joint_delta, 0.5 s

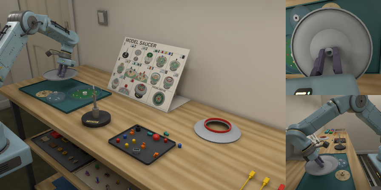R joints -27 48 -6 73 -23 107 -24, 535 242 86, -49 -8 -87, -16 99 0, 21. Torso joints 430. Base. Camera -129 -993 552, 67 62 -41, 68 -73 0

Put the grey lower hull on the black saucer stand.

R571389491640441471390479 B500500500
